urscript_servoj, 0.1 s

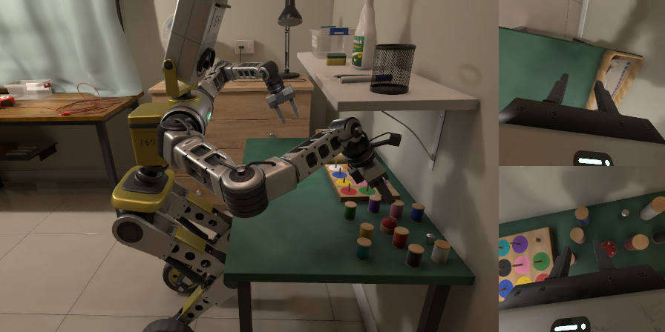R joints 81 56 -70 96 64 -75 39, 582 -295 793, 57 1 -82, 1 -100 0, 42. L joints 134 76 -118 127 -91 78 -43, 408 294 830, 42 -3 -91, 90 -6 42, 49. Torso joints 175. Base. Camera 246 -1012 1212, -1 91 -42, 100 0 -3
servoj([1.4052, 0.9741, -1.2266, 1.6741, 1.1252, -1.3017, 0.6807]) # right
rq_move(158) # right
servoj([2.3419, 1.3196, -2.0626, 2.2220, -1.5883, 1.3684, -0.7487]) # left
rq_move(141) # left
set_torso([0.175])
set_base([0.000, 0.000, 0.0000])

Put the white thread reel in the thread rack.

servoj([1.3907, 1.0191, -1.2042, 1.5814, 1.1693, -1.2549, 0.5343]) # right
set_base([0.000, 0.000, 0.0005])
